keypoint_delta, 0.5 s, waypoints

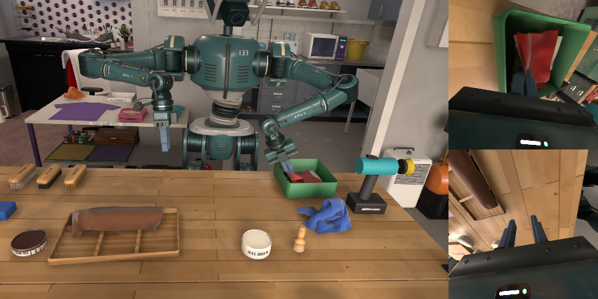R -168 432 919, 9 97 -21, -3 21 98, 31. L 278 549 996, 50 86 -1, 86 -50 -1, 4. Base. Camera 604, 2 43 90, 100 -6 0

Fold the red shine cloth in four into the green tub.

R500500500 L499503499491505501499500501 B500500500
